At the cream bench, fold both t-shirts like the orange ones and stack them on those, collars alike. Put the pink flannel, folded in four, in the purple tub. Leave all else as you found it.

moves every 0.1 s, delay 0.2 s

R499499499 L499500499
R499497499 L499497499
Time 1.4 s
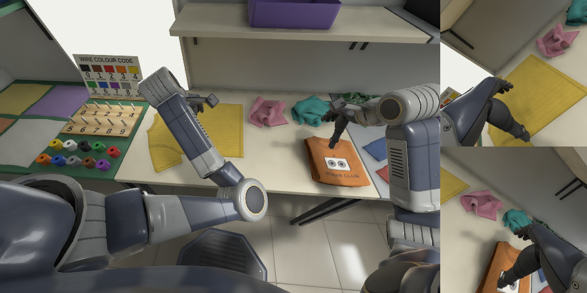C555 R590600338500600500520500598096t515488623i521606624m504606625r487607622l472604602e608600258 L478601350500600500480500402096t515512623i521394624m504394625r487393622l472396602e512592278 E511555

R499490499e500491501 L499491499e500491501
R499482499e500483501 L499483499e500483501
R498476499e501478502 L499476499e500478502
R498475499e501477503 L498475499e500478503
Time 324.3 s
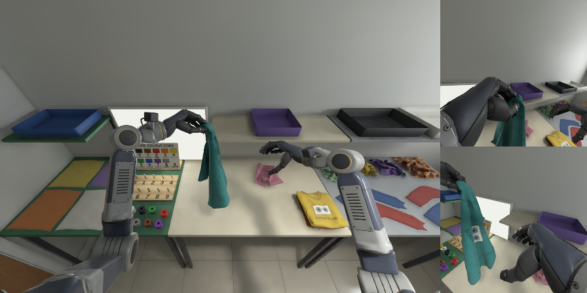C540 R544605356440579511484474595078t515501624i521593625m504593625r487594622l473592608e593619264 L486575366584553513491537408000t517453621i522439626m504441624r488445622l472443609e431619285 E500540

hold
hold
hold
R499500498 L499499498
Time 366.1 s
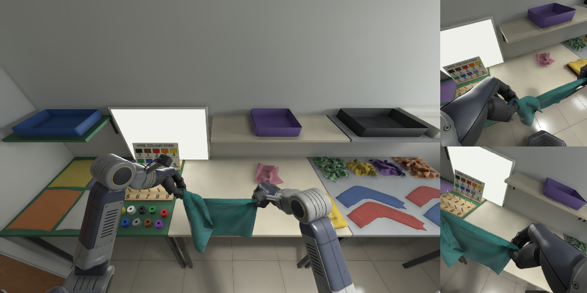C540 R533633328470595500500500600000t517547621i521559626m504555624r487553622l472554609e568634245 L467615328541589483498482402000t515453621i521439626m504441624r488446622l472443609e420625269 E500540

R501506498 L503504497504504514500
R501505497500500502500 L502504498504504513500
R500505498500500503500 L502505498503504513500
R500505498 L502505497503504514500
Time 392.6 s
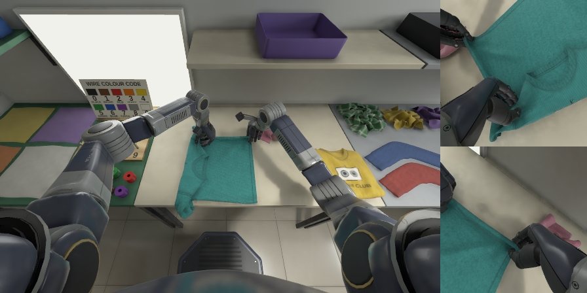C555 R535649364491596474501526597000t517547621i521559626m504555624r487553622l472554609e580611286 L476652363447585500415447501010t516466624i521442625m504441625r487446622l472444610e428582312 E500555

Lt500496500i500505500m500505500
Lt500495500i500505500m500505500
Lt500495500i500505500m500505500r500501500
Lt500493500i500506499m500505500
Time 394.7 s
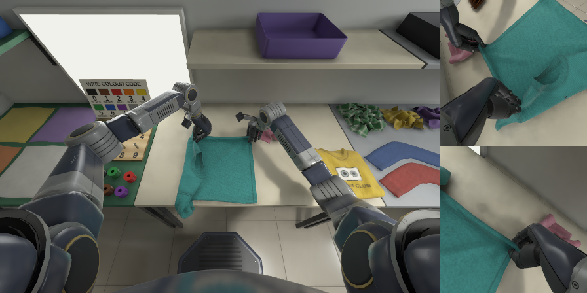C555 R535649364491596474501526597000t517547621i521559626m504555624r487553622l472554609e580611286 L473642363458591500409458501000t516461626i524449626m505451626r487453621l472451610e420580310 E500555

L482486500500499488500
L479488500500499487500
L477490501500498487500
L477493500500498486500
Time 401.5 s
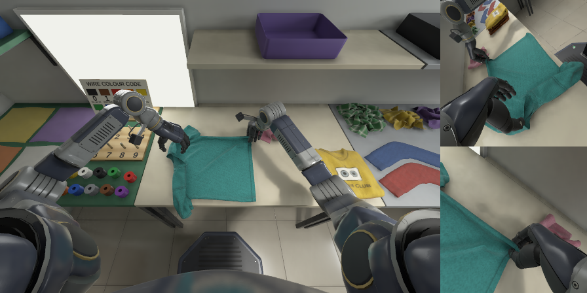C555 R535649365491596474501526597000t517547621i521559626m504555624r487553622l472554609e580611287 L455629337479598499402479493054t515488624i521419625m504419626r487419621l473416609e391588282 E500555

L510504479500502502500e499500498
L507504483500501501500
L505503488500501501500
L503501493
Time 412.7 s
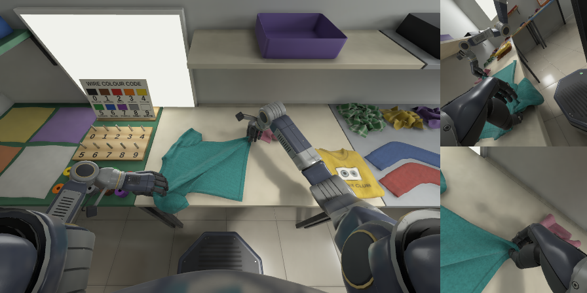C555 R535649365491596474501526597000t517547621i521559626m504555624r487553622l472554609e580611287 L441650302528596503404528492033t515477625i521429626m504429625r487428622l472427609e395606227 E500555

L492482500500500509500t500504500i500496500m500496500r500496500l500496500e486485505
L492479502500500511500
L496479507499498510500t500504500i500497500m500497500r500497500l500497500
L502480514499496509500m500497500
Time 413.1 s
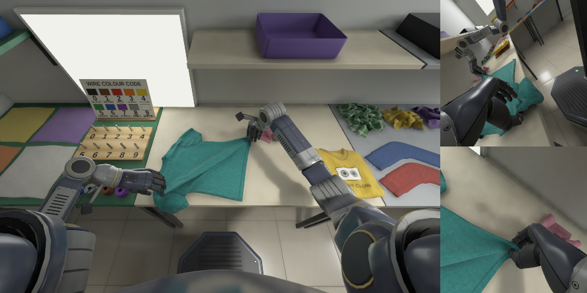C555 R535649365491596474501526597000t517547621i521559626m504555624r487553622l472554609e580611287 L438645302520598502402520492039t515480625i521426626m504427625r487426622l472424609e392603228 E500555

L506481525499493508500t500503500i500497500m500497500r501497500l500497500
L508482534499490508500t500503500i500497500m500497500l500497500
L510483541499487507500r500498500e490487544
L511485547499485505500t500502500i500498500m500498500r500498500l500498500e493486548
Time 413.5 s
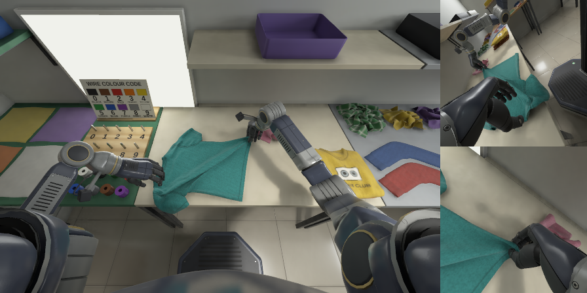C555 R535649365491596474501526597000t517547621i521559626m504555624r487553622l472554609e580611287 L437637309505600501401505486046t515483625i521423626m504423626r487422622l472421609e386598236 E500555

L511488549499484505500e498487549
L512491549499483505500t500501500i500499500r500498500e502487548
L512494546499484504500r500499500e506487546
L512497543498486504500t500501500i500499500m500499500r500499500l501499500e509488543
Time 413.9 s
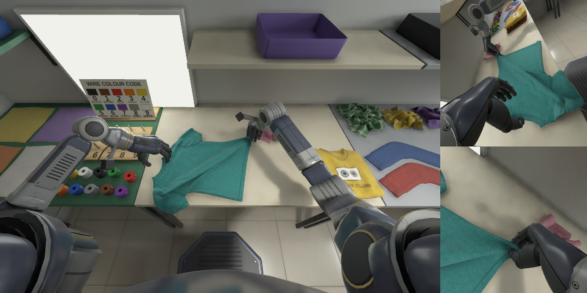C555 R535649365491596474501526597000t517547621i521559626m504555624r487553622l472554609e580611287 L441630329496600498406496465051t515486625i521420626m504420626r488420622l472418609e383592257 E500555

L512499540498486504500e512489540
L513501539499487504500l500499500e515490538
L514503538499487503500e517490537
L515504538498487503500
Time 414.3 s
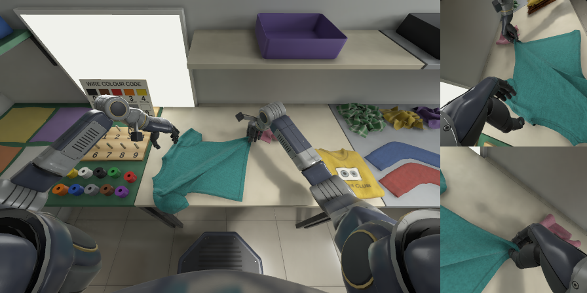C555 R535649365491596474501526597000t517547621i521559626m504555624r487553622l472554609e580611287 L446629348491599493417488445052t515487625i521420626m504419626r488419622l473417609e386586276 E500555

L516506538498487503500
L517508537498487503500t500501500i500499500r500499500
L515508533499488502500
L512508527499490501500
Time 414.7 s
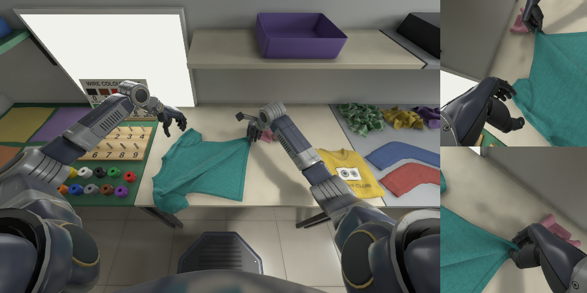C555 R535649364491596474501526597000t517547621i521559626m504555624r487553622l472554609e580611286 L453630365488598487430483431053t515487625i521419626m504419626r488419622l472416609e395582292 E500555

L509507520500493501500e519495517
L507505514500495501500
L503503507
L501501501
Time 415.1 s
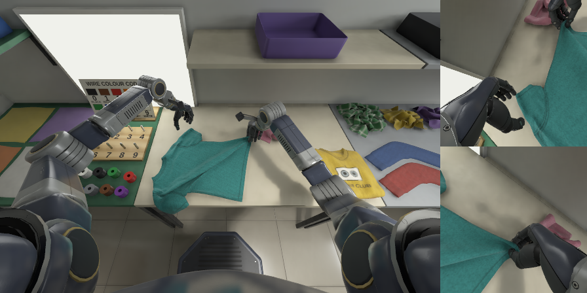C555 R535649364491596474501526597000t517547621i521559626m504555624r487553622l472554609e580611286 L459634378488598483441479422054t515487625i521419626m504419626r488418622l472416609e405580302 E500555

hold
hold
hold
hold
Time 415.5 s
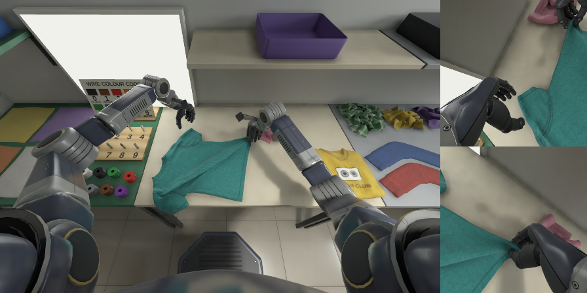C555 R535649364491596474501526597000t517547621i521559626m504555624r487553622l472554609e580611286 L460635380488598483443479420054t515487625i521419626m504419626r488418622l472416609e408579303 E500555

Lt500501500i499499500
Lt500506501i498493501m500511495r500506498l500501500
Lt500515500i496484500m501527481r501526488l503517498
Lt500520499i495481499m502533462r502538468l506539484
Lt501518498i496484497m502524460r502533455l506542462
Lr502515459l504524457
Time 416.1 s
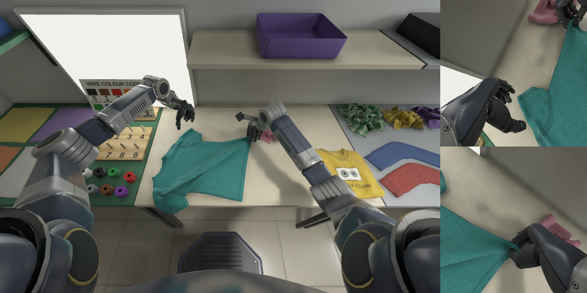C555 R535649364491596474501526597000t517547621i521559626m504555624r487553622l472554609e580611286 L460635380488598483443479420059t514497625i518407626m504440613r488436614l474428609e407579303 E500555

Ll501507470
Lm500501494r500500492l500499489
Lm500500495r500500498
L502499500t500498501i500498500r500500499l500499497
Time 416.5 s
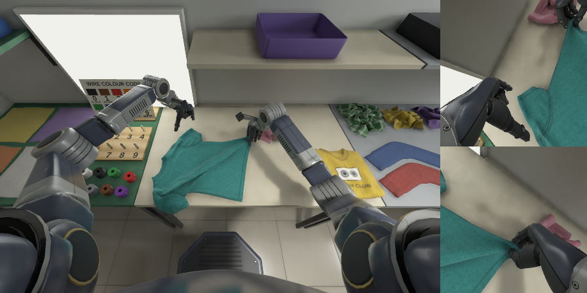C555 R535649364491596474501526597000t517547621i521559626m504555624r487553622l472554609e580611286 L460635380488598483443479420069t515512623i515398625m506456579r490460568l479462564e407579303 E500555

L505500501499499501500
L509500502498499502500t500497501i499500500l500500497
L513501503497499502500t500488503i500510503m500500498r500500498l501500498
L515502504496499503500t500492501i500508501m501500500r500500499l501500499
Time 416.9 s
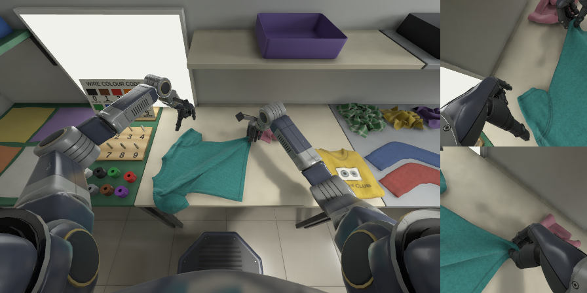C555 R535649364491596474501526597000t517547621i521559626m504555624r487553622l472554609e580611286 L461635380487597482444478420069t515510624i515397625m506456574r490460566l478461561e409579304 E500555

L517503505496499503500t499491500i500507500r500500501
L517505505496499503500t500494499i500507499m500500501r500500501
L515507504496499503500t500493499i500507499
L512507502496499503500t500491500i500509500
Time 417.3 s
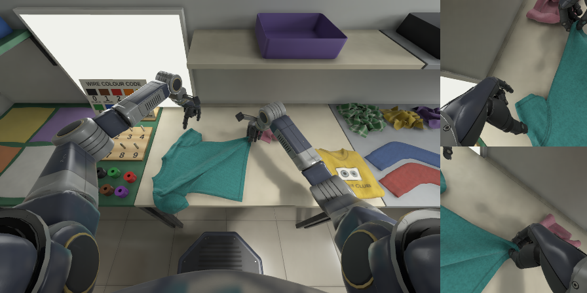C555 R535649364491596474501526597000t517547621i521559626m504555624r487553622l472554609e580611286 L468637382484596476446471421053t515499625i515407626m507456574r490460566l479461559e417577309 E500555

L508507501496499503500t500496500i500504500
L505508501496499503500t500499500i500503500
L503510500497500503500t500498500i500504500
L502512499497500502500i500505500
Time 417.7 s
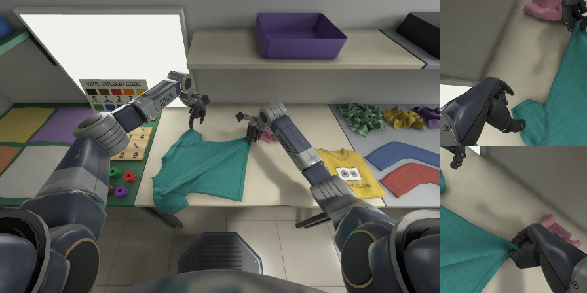C555 R535649364491596474501526597000t517547621i521559626m504555624r487553622l472554609e580611286 L472640384480593469449463422041t515491625i515416626m506456574r490460566l479461559e427576313 E500555

L501515498497500502500i500505500
L501515497498500502500t500498500
L501514496498500502500t500497500i500502500
L500512496
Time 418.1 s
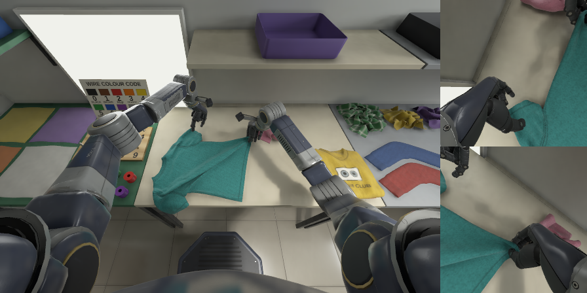C555 R535649364491596474501526597000t517547621i521559626m504555624r487553622l472554609e580611286 L473646383476590464450457424036t515490625i515421625m506456574r490460566l479461559e434577315 E500555

L500508497499500500500t500496500
L499505498t500499500i500502500
Lt500493499i500508499m500500499r500500499l500500499
Lt500498500i500499500m500500501r500499500l500500501
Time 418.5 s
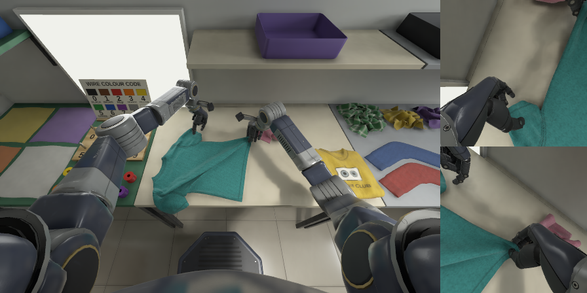C555 R535649364491596474501526597000t517547621i521559626m504555624r487553622l472554609e580611286 L473651383475589462451455425032t515486625i515422626m506456574r490460566l479461559e437579315 E500555

Li500497500m500500501r500500501
Lr500500501l500500501
Lt500501500i500499500
Lm500500499
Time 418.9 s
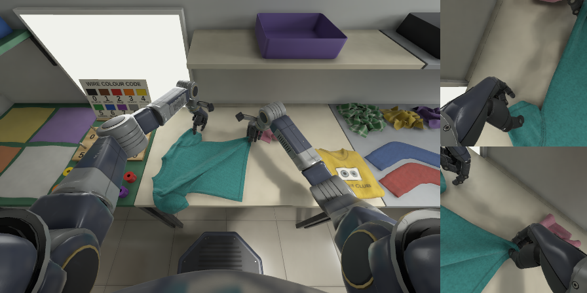C555 R535649364491596474501526597000t517547621i521559626m504555624r487553622l472554609e580611286 L473651383475589462451455425030t515484625i515423625m506456575r490460567l479461560e438579315 E500555

L499499498
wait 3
L499499496
L498499494t500499500
L496500492e491499499
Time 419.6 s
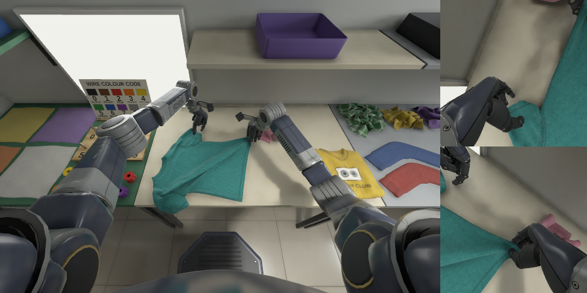C555 R535649364491596474501526597000t517547621i521559626m504555624r487553622l472554609e580611286 L473651382475589462451455425030t515484625i515423625m506456574r490460567l479461560e437579315 E500555

L495500491t500498500i500501500
L493499490t500499500
L492500491t500499500
L492500493i500501500
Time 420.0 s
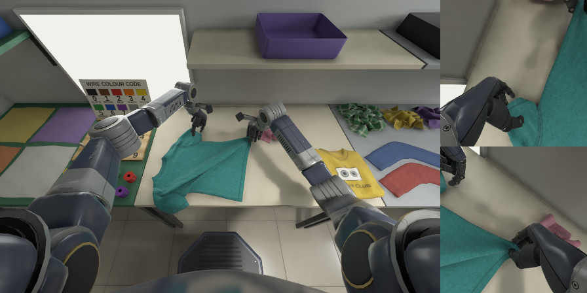C555 R535649364491596474501526597000t517547621i521559626m504555624r487553622l472554609e580611286 L471651380475589462451455425029t515483625i515423625m506456574r490460567l479461560e432579314 E500555

L491499496t500499500
L490499498i500501500
L489500501t500499500
L490500502t500494499i500505499m500500499r500500499l500500499
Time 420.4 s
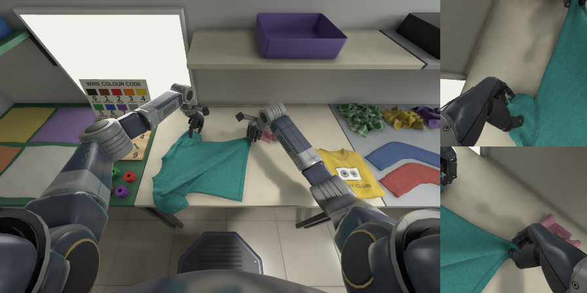C555 R535649364491596474501526597000t517547621i521559626m504555624r487553622l472554609e580611286 L468651377475589462451455425028t515483625i515424625m506456574r490460567l479461560e427580312 E500555

L490499503t500490498i500509499m500500497r500500497l500500497
L491499503t501488498i501511498m500500497l501500497
L492499502t500503501i500497501m500500502r500500501l500500501
L494499501m500500502l500500502
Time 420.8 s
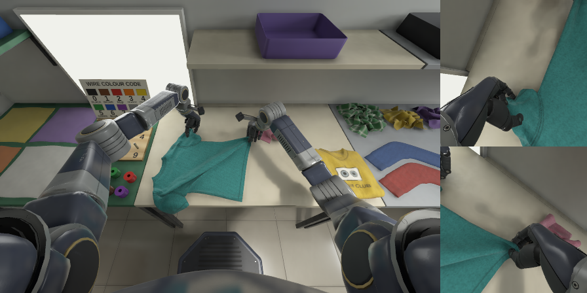C555 R535649364491596474501526597000t517547621i521559626m504555624r487553622l472554609e580611286 L464652379475589462451455425020t515477624i515429625m506456573r490460565l479461559e426581312 E500555

L496499501t499508501i499493501m500500502
Lm500500501
hold
L500499499
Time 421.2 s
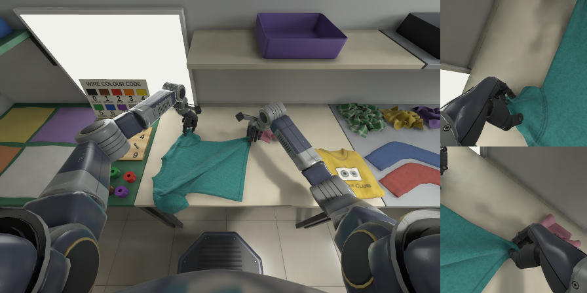C555 R535649364491596474501526597000t517547621i521559626m504555624r487553622l472554609e580611286 L461652380475589462451455425023t515479625i515427625m506457573r490460566l479461559e426580312 E500555

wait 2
L500500499t500497500i500503500
L501500500t500495500i500504500m500500499r500500499
L502500501t500496500i500502500m500499500r499500500
L502500501i500502500m500499500
L501500501t501493499i501507499m500500499r500500499l500500499
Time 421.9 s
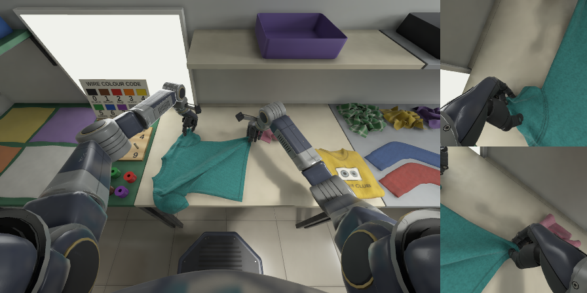C555 R535649364491596474501526597000t517547621i521559626m504555624r487553622l472554609e580611286 L461652380475589462451455425021t515478624i515428625m506457574r490460566l479461560e426580312 E500555

L501500501t500496500i500504500m500500501r501500500l501500500
L501500501t500497500i500503500m500500501
L501500501t499498501i499502501m500500501r500500501
L501500501t500497500i500503500
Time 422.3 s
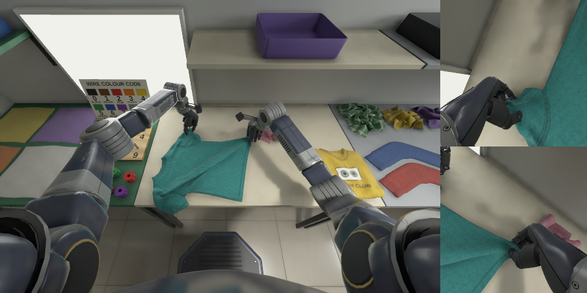C555 R535649364491596474501526597000t517547621i521559626m504555624r487553622l472554609e580611286 L462652381475589462451455425013t516472624i516433625m506456573r490460565l479461559e428580313 E500555

L501500501t500496500i500504500
L501500501t500495500i500505500
L501500500t500496500
L501500500t500496500i500505500
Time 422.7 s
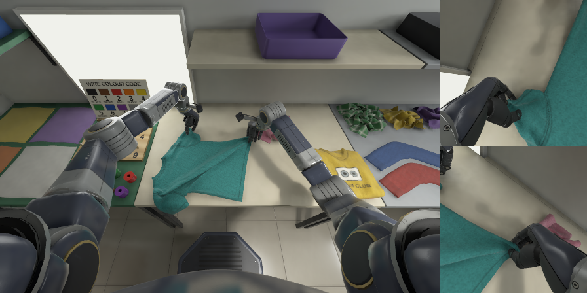C555 R535649364491596474501526597000t517547621i521559626m504555624r487553622l472554609e580611286 L462653382475589462451455425009t515470624i516436625m506456574r490460566l479461560e430580313 E500555

L501500501
L501500500t500495499i501505499m500500499r500500499l500500499
Lt499497500i500503500m499500500l499500500
Lt500496499i501504499
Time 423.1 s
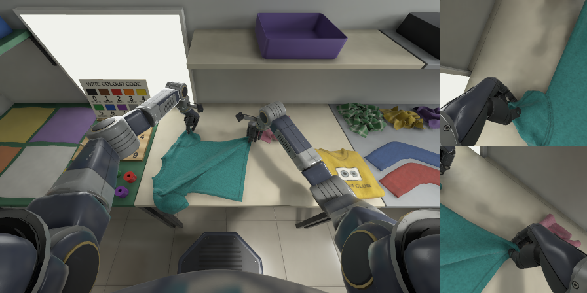C555 R535649364491596474501526597000t517547621i521559626m504555624r487553622l472554609e580611286 L463653383475589462451455425001t515465624i516441626m506456574r490460566l479461560e432580314 E500555

Lt501492497i502509497m500500497r500499498l500499498
Lt501488496i502513495r500500497
Lt501491497i501510497m501500497r500500497l501499497
Lt501489496i502511496m500500497r500500497l501499498
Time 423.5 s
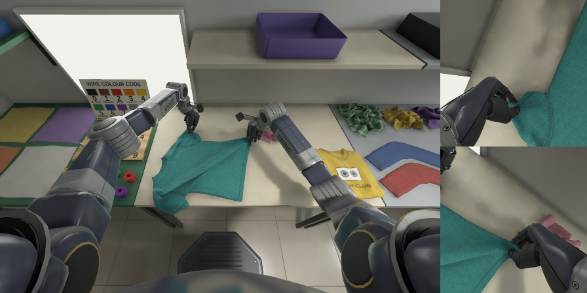C555 R535649364491596474501526597000t517547621i521559626m504555624r487553622l472554609e580611286 L463653383475589462451455425000t515461624i517446625m506456573r490460565l478461559e432580314 E500555

Lt501488496m500500497r500500497l501499498
Li502512495m500500497r500500497l500500498
Lt501487495m500500497r500500497l500500498
Lm500500497l500500498
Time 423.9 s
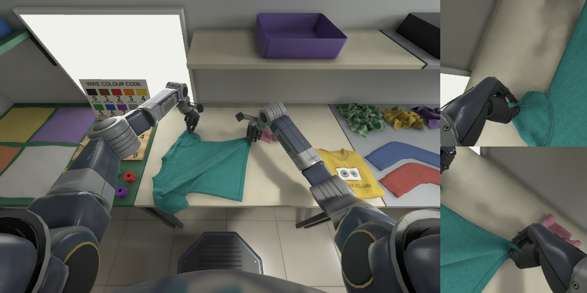C555 R535649364491596474501526597000t517547621i521559626m504555624r487553622l472554609e580611286 L463653383475589462451455425000t516461624i517447625m506456569r490460561l479459556e432580314 E500555

Lm500500497r500499497l500499498
Lm500500497l500499498
L500498499l500499498
R500498498 L500495499501499500500m500499498r499499499
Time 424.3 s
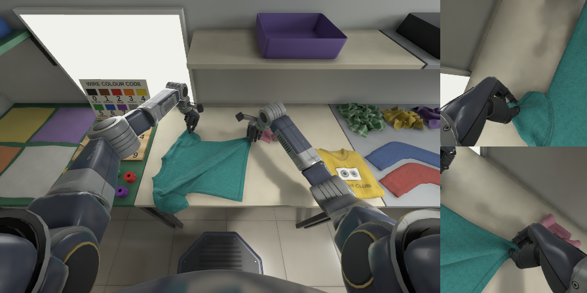C555 R535649364491596474501526597000t517547621i521559626m504555624r487553622l472554609e580611286 L463653383475589462451455425000t515461624i516447625m506456565r490459558l479459553e432580314 E500555

R499496498501500500500 L499491499502499499500
R499494497 L498487499504498498500r499498499
R499493496502500499500 L498484500505497497500
R498491495503500499500 L498480500506496496500e478494494
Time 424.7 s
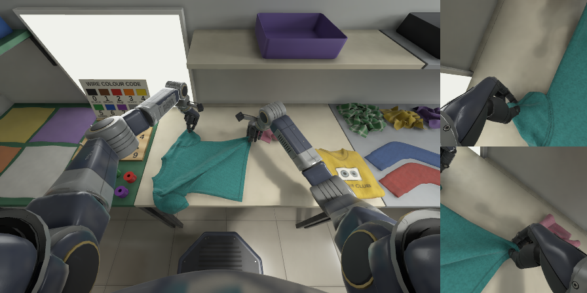C555 R535648364491596475501525597000t517547621i521559626m504555624r487553622l472554609e580611286 L462651384476590463452456424000t515461624i516447625m506455563r490458556l478458551e430579313 E500555

R498490495503500500500 L498476499507495495500
R498489495503500500500 L498475499508495496500
R498489496503500500500 L499475499508495496500
R498490497502500500500 L499476498507496496500
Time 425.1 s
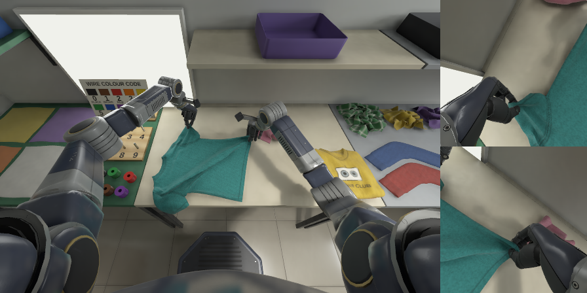C555 R534645363491597478501522598000t517547621i521559626m504555624r487553622l472554609e580612285 L462643384483594470454466418000t515461624i516447625m506455563r490457556l478458551e420578311 E500555

R498489497502500500500 L499476498507496496500
R498488498503500500500 L500474498508496496500
R499487499504500500500 L500471496508496496500
R499486498504500500500 L500470494508497496500e483493491
